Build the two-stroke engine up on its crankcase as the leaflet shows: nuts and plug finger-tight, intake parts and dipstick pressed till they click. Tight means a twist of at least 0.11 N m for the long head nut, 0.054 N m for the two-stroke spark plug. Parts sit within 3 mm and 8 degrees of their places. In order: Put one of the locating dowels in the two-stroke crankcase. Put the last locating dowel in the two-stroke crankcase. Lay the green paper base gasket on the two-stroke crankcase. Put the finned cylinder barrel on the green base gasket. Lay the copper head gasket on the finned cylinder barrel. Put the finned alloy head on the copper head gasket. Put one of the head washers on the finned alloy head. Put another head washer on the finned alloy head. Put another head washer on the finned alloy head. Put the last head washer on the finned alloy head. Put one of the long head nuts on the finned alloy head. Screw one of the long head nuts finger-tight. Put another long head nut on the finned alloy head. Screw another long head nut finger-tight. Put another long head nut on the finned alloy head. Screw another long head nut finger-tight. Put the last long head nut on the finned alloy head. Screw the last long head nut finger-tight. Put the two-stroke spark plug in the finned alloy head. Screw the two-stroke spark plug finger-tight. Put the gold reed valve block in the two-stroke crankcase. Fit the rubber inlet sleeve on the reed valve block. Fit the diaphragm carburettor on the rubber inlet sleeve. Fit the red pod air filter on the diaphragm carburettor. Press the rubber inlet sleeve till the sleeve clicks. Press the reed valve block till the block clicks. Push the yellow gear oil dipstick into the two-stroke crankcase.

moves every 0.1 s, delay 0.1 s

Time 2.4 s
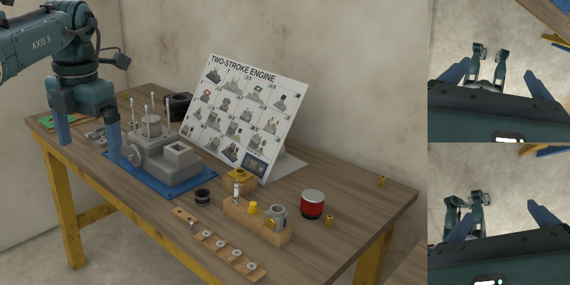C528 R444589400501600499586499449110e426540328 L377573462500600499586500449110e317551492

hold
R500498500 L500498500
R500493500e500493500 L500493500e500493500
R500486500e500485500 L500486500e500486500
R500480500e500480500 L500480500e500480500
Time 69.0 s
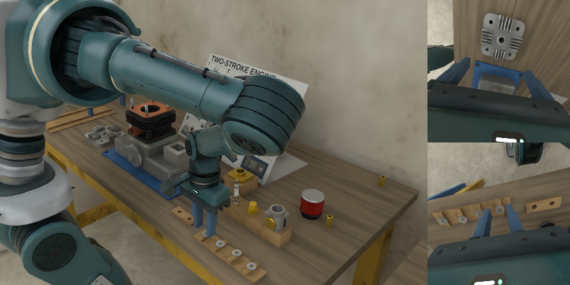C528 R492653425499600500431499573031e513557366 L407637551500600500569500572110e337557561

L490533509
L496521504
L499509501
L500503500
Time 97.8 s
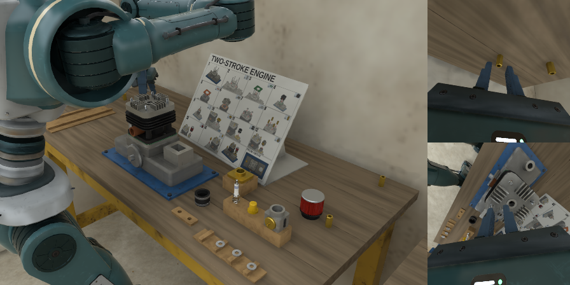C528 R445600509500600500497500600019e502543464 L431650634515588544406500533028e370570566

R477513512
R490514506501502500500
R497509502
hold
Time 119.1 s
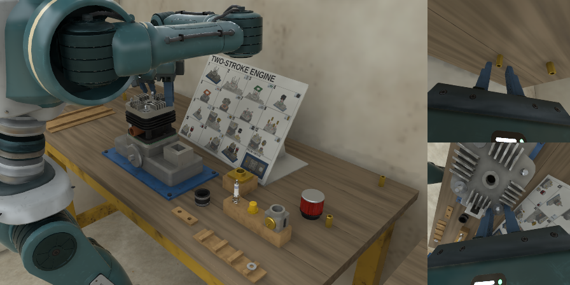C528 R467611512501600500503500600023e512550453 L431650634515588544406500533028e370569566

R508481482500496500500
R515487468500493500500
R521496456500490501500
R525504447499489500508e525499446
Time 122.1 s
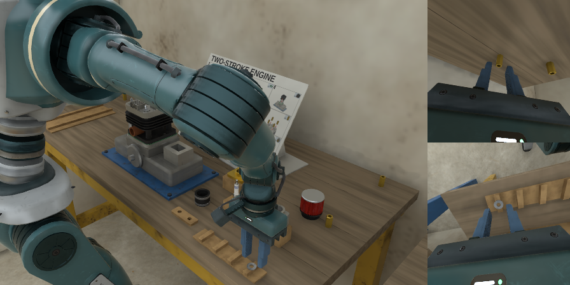C528 R518654402500600500431500573031e500549350 L431649634515588544406500533028e370569566

R500512500
R499507500
hold
hold
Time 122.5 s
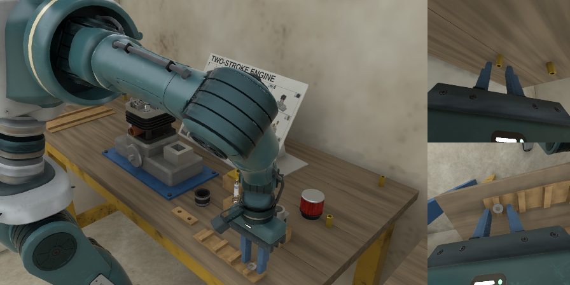C528 R518657402500600500431500573031e502550351 L431650634515588544406500533028e370569566

hold
R501500500500500500469
hold
hold
hold
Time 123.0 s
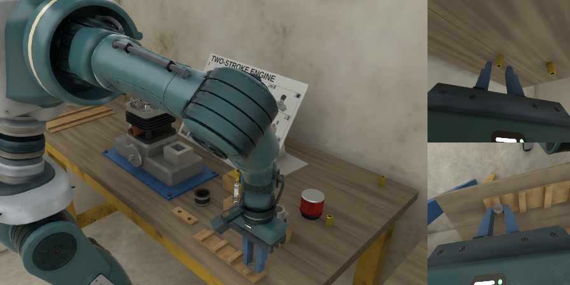C528 R518657402500600500431500573019e502550351 L431650634515588544406500533028e370569566

hold
hold
R499490501
R498481503500499500500
R493474513500497500500
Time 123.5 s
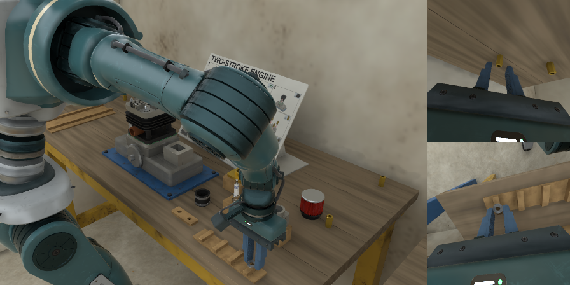C528 R518653403500600500431500572019e500549350 L431650634515588544406500533028e370569566

R487470525500495500500
R481469536499494500500
R477470544499492500500
R476471547500492500500
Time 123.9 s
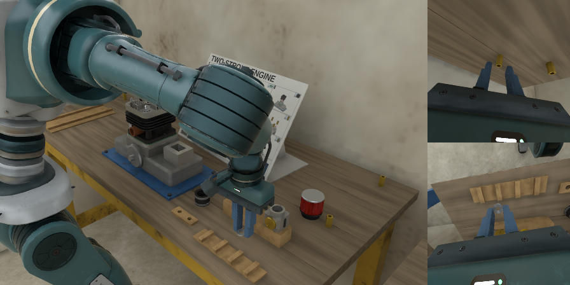C528 R509639420501600499423501564019e503550352 L431650634515588544406499533028e370569566

R475472548500492501500e527507530 Le500501500
R474474548500491501500e531505539
R475473550500491500500e533502548
R474476549500491500500e531501554
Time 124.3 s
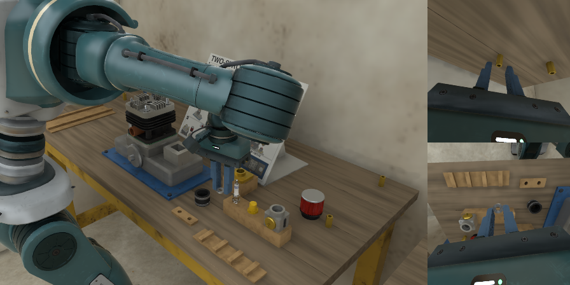C528 R499628438500600499417501556019e515552368 L431649634515588544406499533028e370569566

R473476550501491500500
R474477550501491501500
R474477550500491501500
R473479550500491500500
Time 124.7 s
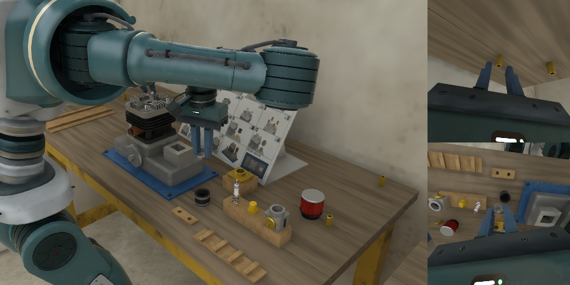C528 R488618459500600499410500544019e525551396 L431649634515588544406499533028e370569566

R473479550501491500500e503492567
R473480551501491501500e497489565
R473480552500490501500
R473482551500490500500
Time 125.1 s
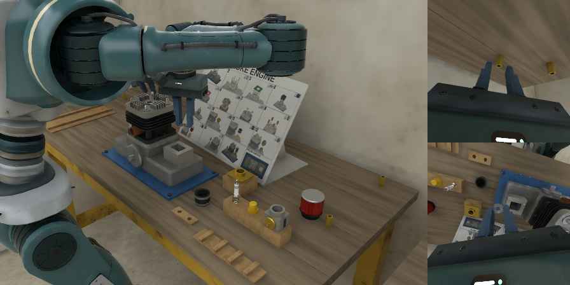C528 R477610481500600499405500531019e524548424 L431650634515588544406499533028e370569566

R472483552501491500500
R472484552501491500500
R473486552501490500500
R473489552501490500500e471493546
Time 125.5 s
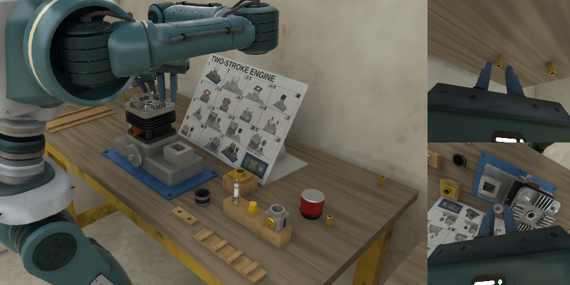C528 R465603504500600499401501517019e515545449 L431649634515588544406499533028e370569566

R473493551501491500500e466495545
R476500546501492500500e468499537
R481508537501493500500
R489512524501496500500
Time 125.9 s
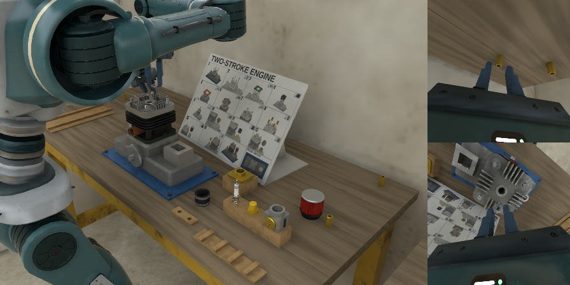C528 R454602523500600499400500504019e501544465 L431650634515588544406500533028e370569566

R496513511501498500500
R499509504
hold
hold
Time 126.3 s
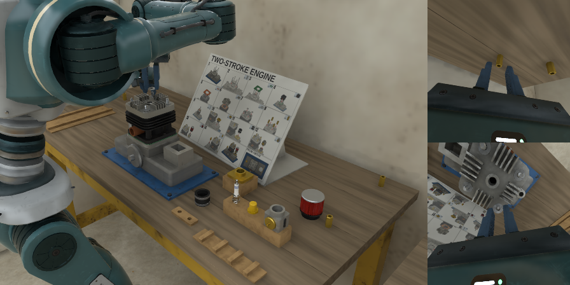C528 R453606526500600500400500502019e498547467 L431649634515588544406500533028e370569566

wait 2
R501504502
R501507504499501499500
R500507503
R500506501
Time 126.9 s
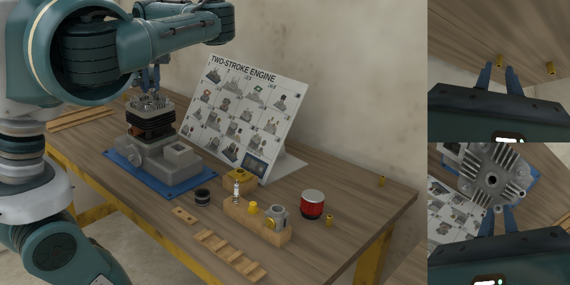C528 R453607527501600499400501503019e497548468 L431650634515588544406500533028e370569566

R500507500
R500509500
R500509500
R500507500
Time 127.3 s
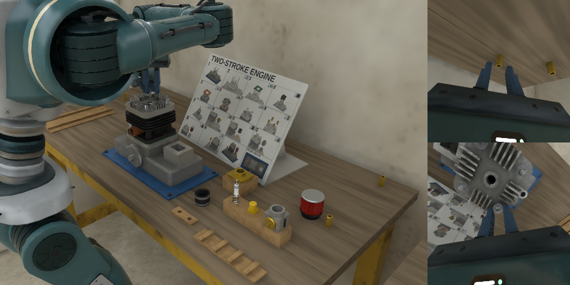C528 R453611527501600499400501503019e497550468 L431650634515588544406500533028e370569566

hold
R500501500
hold
hold
R500501500500500500514
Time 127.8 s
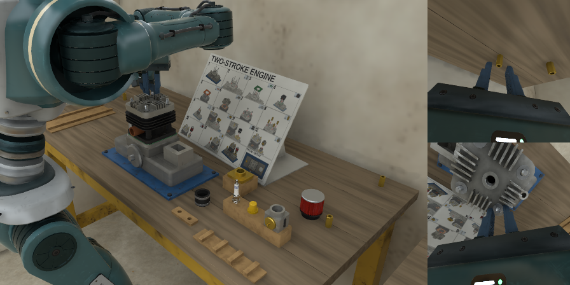C528 R453612527501600499400501503019e497550468 L431649634515588544406500533028e370569566

R500501500500500500504
hold
hold
hold
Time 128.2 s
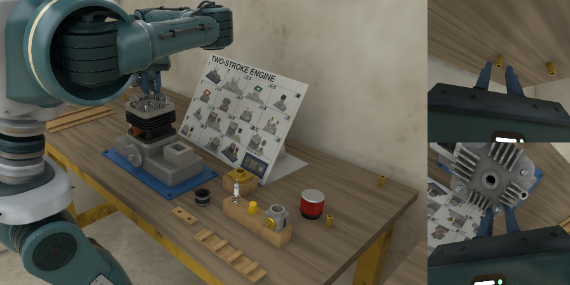C528 R453612527501600499400501503023e497550468 L431650634515588544406500533028e370569566

hold
R503492498499501500500
R507482494499504500500
R519476485500511500500
R534474474500518499500e529484472
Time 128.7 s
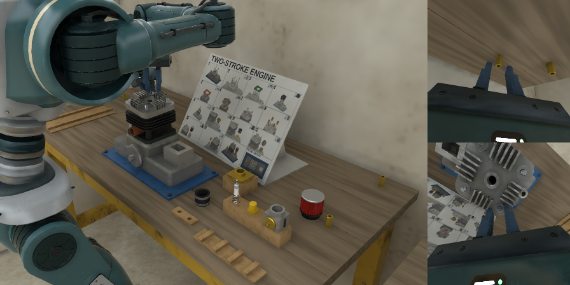C528 R454607526499600501400498510018e500548466 L430650634515589544406500533028e370569566

R551471460498524498500e536480461
R502499496500499499500 B500500500
R502499496
R504500495498500497496
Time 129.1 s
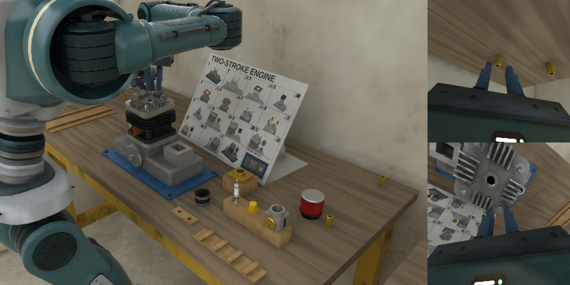C528 R454607527495600505401494512021e502549464 L430649634515588544406500533028e370569566

R505500494497501497500
hold
R503500495
hold
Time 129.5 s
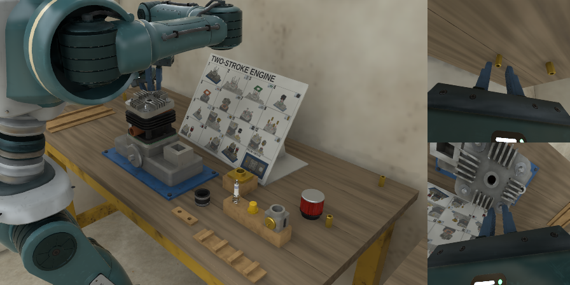C528 R455607527496600504401495512015e502549464 L430650634515588544406500533028e370569566

R502500497
hold
R502500498
R501500499
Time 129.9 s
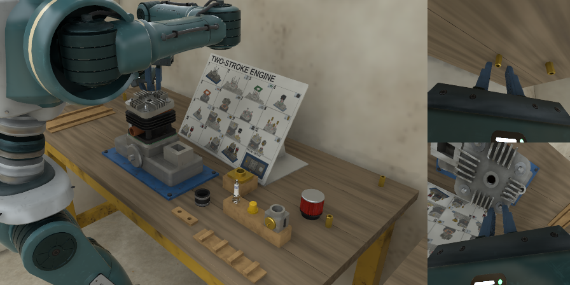C528 R454607527496600504401496512016e501549465 L430650634515588544406500533028e370569566

R501500500
R501499500499500499512
R502492499
R504483498500501500500
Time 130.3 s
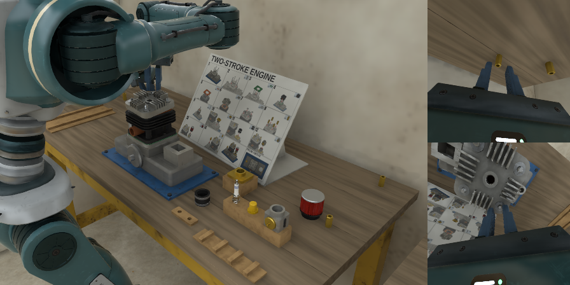C528 R453607527496600503401496512025e500549466 L430650634515588544406500533028e370569566

R517475490499507499500
R527472480499513498500
R533478473499518499500e526484470
R541481468499522500500e530485461
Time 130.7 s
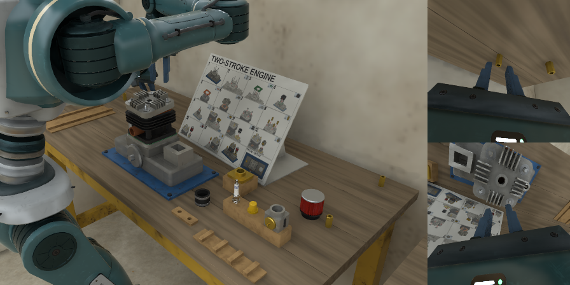C528 R463596520498600503404497529028e508543458 L430650634515588544406500533028e370569566

R545484464499524500500
R547487463499525499500
R546491463498525500500
R547493463498526500500
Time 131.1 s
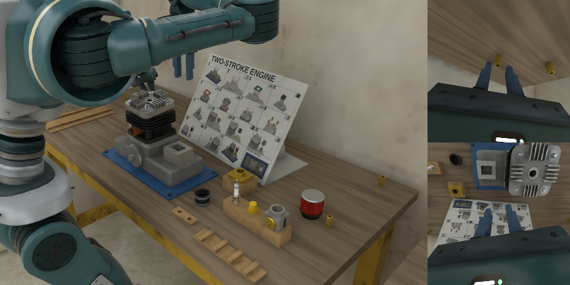C528 R483591504499600503421497561028e520540438 L430649634515588544406500533028e370569566

R548495462499526500500e516497449
R548497462499526500500e512497449
R547500463499525500500e508500451
R547502463498525500500
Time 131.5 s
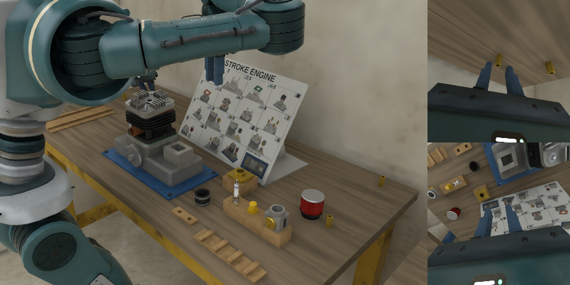C528 R503589488499600502450498587028e525540416 L430650634515588544406500533028e370569566

R548504462498525500500
R547506462499526500500
R547509462499525499500
R546512463499525499500e495505465
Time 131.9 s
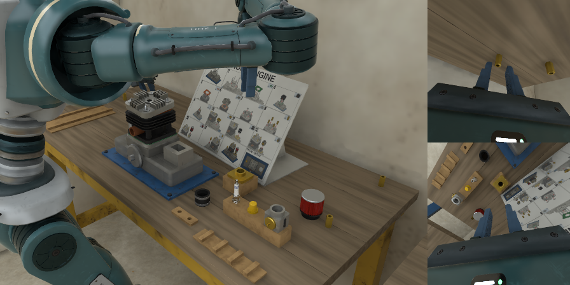C528 R523592471500600501486499599028e525543397 L430649634515588544406500533028e370569566

R545516464499524500500e494505468
R544519465499524500500e494507474
R544525466499524500500e494508478
R542529467499522500500
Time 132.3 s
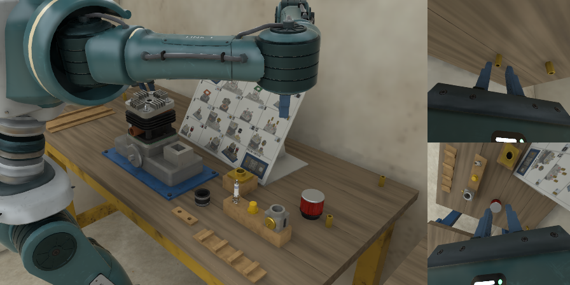C528 R543600456499600500523500597028e523546385 L430650634515588544406500533028e370569566

R538533470500520500500
R536539471500520500500
R532544474500517500500
R527548478500514500500
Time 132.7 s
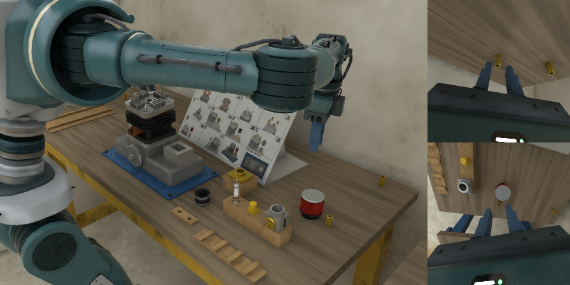C528 R558617444498600500550501587028e521551380 L430649634515588544406500533028e370569566

R521552483500511500500
R516555488500509499500e503514511
R510552493500505499500
R505546496500503499500
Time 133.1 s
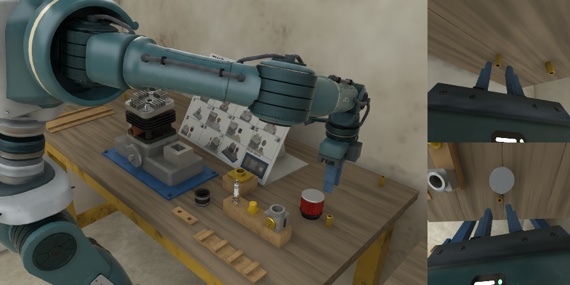C528 R566639438498600500561501579028e522557384 L430649634515588544406500533028e370569566

R502534498
R501521500
R500510501500500500500
R500503501
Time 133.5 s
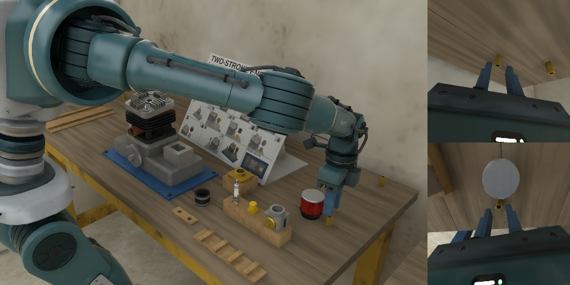C528 R566649437498600500562501578028e522562388 L430649634515588544406500533028e370569566

hold
hold
R500506499
R500513499500499499500
R499515500
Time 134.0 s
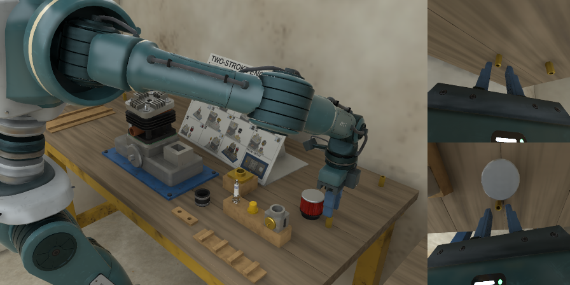C528 R566651437498600500562501579028e522563388 L430650634515588544406500533028e370569566

R500513500
R500509500
hold
R500501500
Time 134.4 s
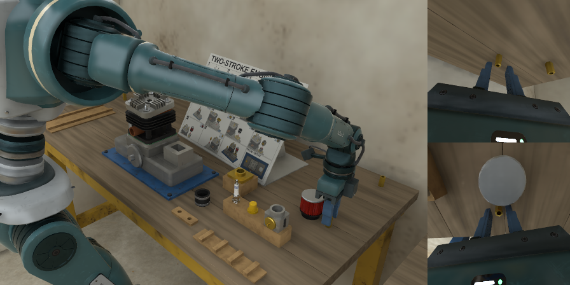C528 R566656437499600500561501579028e522565390 L430650634515588544406500533028e370569566

R500500500500500500472
hold
hold
hold
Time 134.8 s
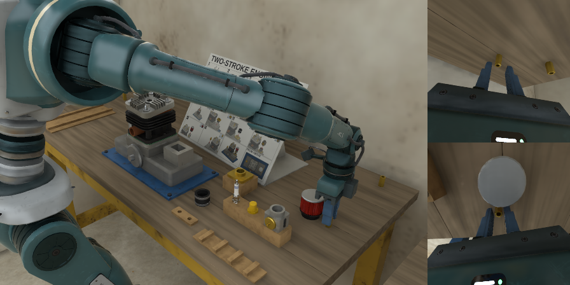C528 R566656437499600500561501579014e522565390 L430650634515588544406500533028e370569566

hold
hold
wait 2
R500491500
R499480500
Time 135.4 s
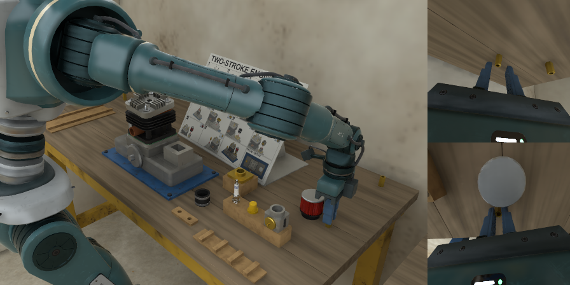C528 R566654437499600500561501579013e522564389 L430650634515588544406500533028e370569566

R495467503500497500500
R489458507500493500500e499479485
R481453512500488500500
R472455516500483501500
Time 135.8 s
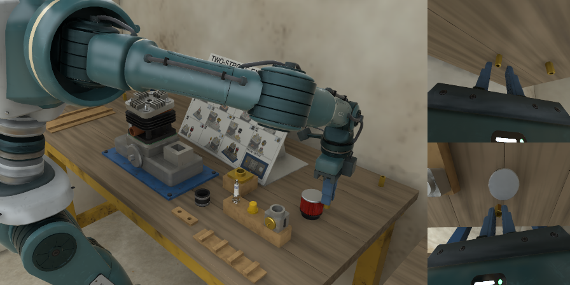C528 R561638440500600500553500585013e522556383 L430650634515588544406500533028e370570566

R465458521500478501500
R460462524500475501500
R456466526500473501500
R454470528500471501500
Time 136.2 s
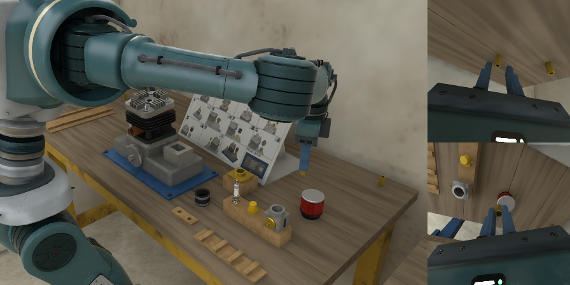C528 R545621450500600500520500598013e521552381 L430649634515588544406500533028e370570566

R452474529500470501500e505492513
R452476530500470501500e507490519
R451479529500470500500
R450480530500469500500
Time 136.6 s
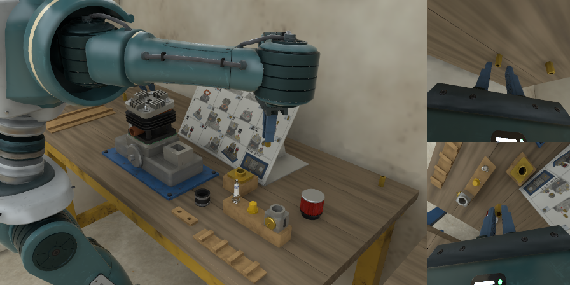C528 R524611462500600500476500597013e524548388 L430650634515588544406500533028e370570566

R450481530500469501500
R450483530500469501500
R449485530500468500500e504492544
R449487530500469500500e501489548
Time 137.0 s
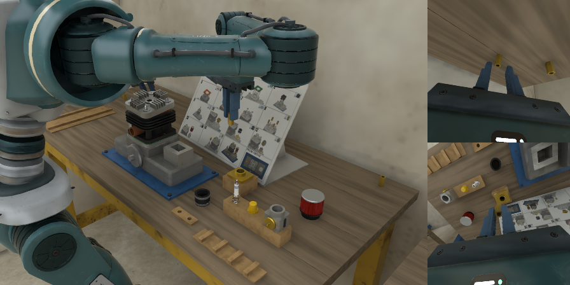C528 R503603475500600499434501575013e526546404 L430649634515588544406499533028e370569566

R448488531500468501500
R449489530500469501500
R449490530500468501500
R449492530500468500500
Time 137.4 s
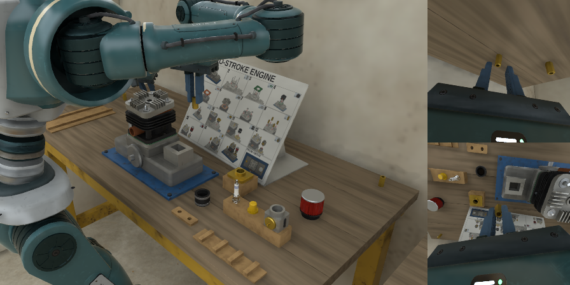C528 R481599488501600499407501537013e524543428 L430649634515588544406500533028e370569566

R448493531500468500500
R448494531501469501500e475496553
R447497531501468501500e470495551
R448500530501468500500
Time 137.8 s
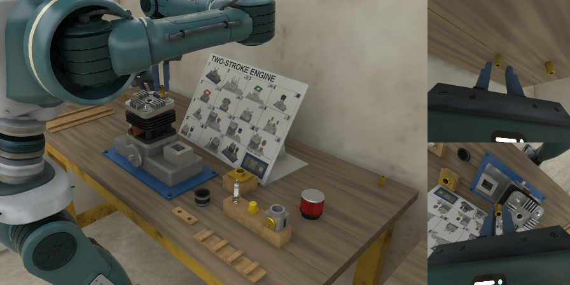C528 R459596501501600499401501489013e513541451 L430649634515588544406500533028e370569566

R453504527500471500500
R462506523500476501500
R475510515501484501500
R487511508501492500500
